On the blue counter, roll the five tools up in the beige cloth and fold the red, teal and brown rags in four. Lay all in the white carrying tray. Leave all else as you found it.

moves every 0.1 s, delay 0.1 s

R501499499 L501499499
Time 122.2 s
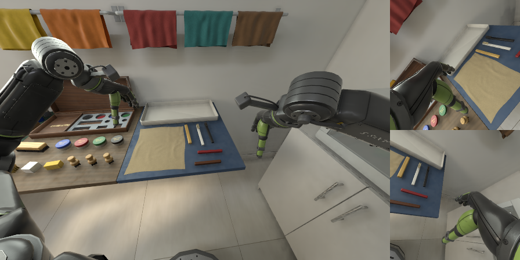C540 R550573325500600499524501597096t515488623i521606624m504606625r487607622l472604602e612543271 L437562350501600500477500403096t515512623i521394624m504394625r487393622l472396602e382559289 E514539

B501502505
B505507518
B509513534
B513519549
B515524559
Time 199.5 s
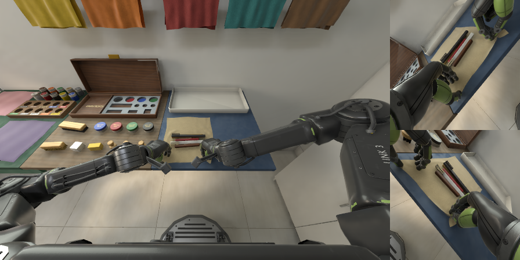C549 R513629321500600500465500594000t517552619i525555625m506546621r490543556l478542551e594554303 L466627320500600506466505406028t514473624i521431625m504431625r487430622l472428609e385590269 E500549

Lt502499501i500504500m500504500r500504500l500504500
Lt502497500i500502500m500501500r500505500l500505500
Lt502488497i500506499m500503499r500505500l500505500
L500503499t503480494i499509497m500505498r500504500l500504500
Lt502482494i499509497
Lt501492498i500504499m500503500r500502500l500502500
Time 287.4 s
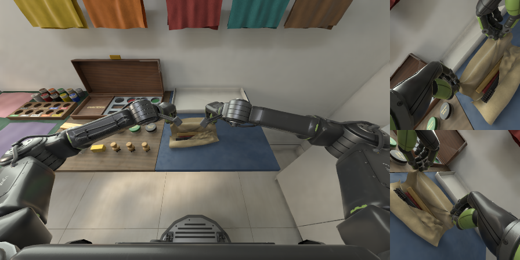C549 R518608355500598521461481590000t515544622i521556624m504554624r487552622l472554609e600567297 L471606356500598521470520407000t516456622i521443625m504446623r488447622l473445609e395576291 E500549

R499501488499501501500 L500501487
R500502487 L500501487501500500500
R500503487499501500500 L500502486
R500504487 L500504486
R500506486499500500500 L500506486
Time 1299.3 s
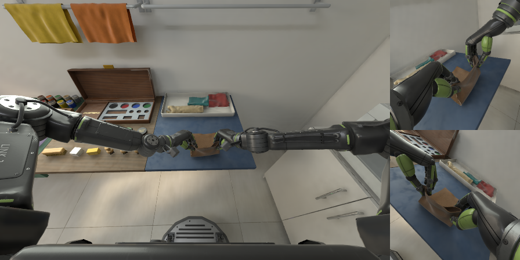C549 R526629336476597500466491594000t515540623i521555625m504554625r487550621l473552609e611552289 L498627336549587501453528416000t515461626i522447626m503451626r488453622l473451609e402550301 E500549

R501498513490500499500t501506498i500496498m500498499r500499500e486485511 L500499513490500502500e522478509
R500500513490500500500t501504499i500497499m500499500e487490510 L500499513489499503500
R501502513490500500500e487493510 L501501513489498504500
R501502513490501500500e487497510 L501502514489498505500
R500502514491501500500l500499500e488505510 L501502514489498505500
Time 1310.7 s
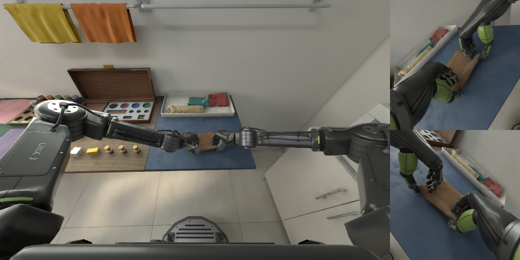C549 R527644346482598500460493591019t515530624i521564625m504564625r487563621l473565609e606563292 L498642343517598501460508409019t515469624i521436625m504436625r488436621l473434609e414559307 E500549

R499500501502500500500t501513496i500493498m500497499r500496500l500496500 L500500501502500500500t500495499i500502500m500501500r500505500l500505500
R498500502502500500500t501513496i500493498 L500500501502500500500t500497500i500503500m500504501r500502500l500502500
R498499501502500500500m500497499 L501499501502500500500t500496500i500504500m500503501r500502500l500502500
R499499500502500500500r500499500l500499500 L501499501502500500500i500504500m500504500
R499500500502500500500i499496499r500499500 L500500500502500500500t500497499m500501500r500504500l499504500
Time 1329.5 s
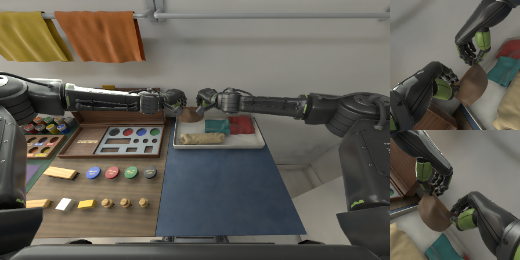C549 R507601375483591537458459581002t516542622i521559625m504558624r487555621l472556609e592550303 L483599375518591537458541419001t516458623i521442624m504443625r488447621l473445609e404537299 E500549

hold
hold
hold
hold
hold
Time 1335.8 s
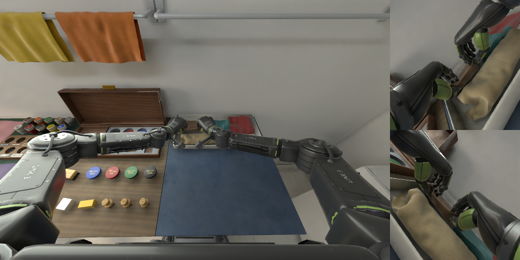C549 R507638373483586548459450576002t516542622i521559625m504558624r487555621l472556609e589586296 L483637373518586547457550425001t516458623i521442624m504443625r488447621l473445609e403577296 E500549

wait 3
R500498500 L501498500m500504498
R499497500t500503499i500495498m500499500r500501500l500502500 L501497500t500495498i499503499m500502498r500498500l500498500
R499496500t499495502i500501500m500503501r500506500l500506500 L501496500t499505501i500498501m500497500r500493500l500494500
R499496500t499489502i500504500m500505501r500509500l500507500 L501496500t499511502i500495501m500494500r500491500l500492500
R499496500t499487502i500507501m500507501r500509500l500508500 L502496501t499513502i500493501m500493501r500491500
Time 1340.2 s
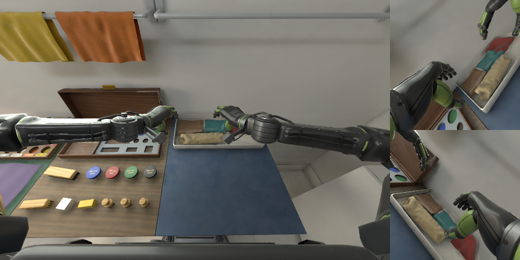C549 R528602346484591537461459583072t515503624i521590625m504590625r487590622l473591609e617558282 L471602347518591536459540418072t515496624i521410626m504410625r487409621l473408608e383548284 E500549

R516491482499501500500t500495500i500505500m500505500r500505500l500504498e513496480 L489492482499498500500t500505500i500495500m500495500r500495500l500496498
R517492482499501500500t500495500i499505500m500505500r500505500l500504498e512495479 L489492482499498500500t500506500i500495500m500495500r500494500l500495498
R517492482499502501500t500495500i499505500m500505500r500505500l500505498e513495477 L488492483498499500500t500505500i500496500m500495500r500495500l499496498
R517493482498502501500t500495500i500504500m501505500r500505500l499506497 L488493483498499499500t500505500i500496500m500494500r500495500l499494497
R516494483t500496500i500504500m501505500r501504500l499505497 L488493483i500496500r500496500
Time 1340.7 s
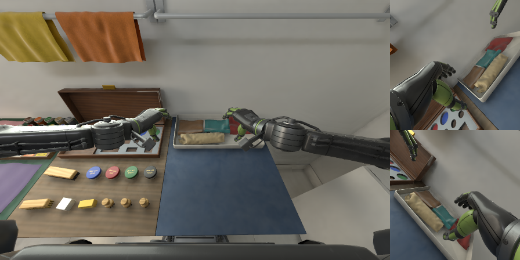C549 R537598337483592536465460585088t515495624i521599625m503598626r487599622l473597606e625556270 L465598338518592535462539416089t515505624i521401626m504402625r487401622l473403606e377547275 E500549

R516494484499501500500t500496499i500504499m500505500r501505500l500505498 L488494484499498500500t500504499i500495499m500495500r500495500l499494497
R514494485499501500500r500504500l500502499 L490494486
R513494487499501501500t500497499i500502499m500503500r500504500l500502499 L492495487499499500500t500504499i500497499m500497500r500497500l500496498
R511495489m500502500 L492496489499499499500l500498499
R509496491499501500500 L494496491
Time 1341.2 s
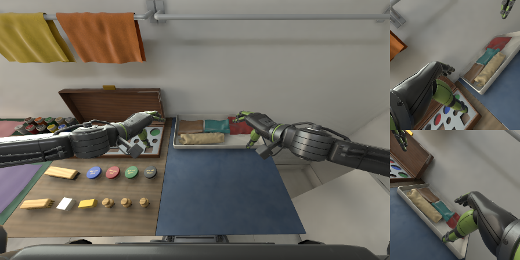C549 R545596329483592534467462586096t515489623i521601626m504605626r488606622l472602604e630554257 L459596330517593534464538415096t515511623i521395624m504395626r487394622l472397603e372547265 E500549

R505497495 L496497495
L499498498
L500499499
hold
hold
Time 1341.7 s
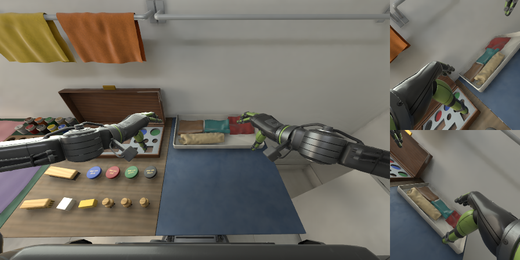C549 R548595327483593534468463587096t515488623i521601626m504606626r488607622l472604602e631553253 L458595328518593533465538414096t515512623i521394624m504394626r487393622l472396602e370548262 E500549

hold
hold
hold
hold
hold
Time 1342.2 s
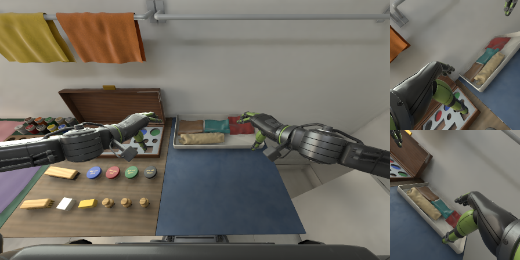C549 R548595327483593534468463587096t515488623i521601626m504606626r488607622l472604602e631553253 L458595328518593533465538414096t515512623i521394624m504394626r487393622l472396602e370548262 E500549

hold
hold
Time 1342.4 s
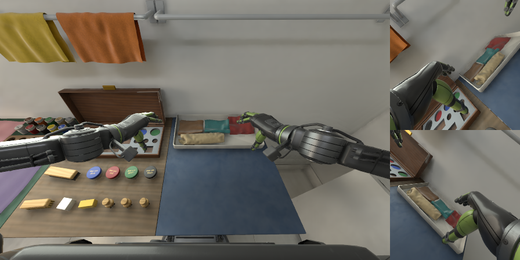C549 R548595327483593534468463587096t515488623i521601626m504606626r488607622l472604602e631553253 L458595328518593533465538414096t515512623i521394624m504394626r487393622l472396602e370548262 E500549

hold
hold
hold
hold
hold
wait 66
done
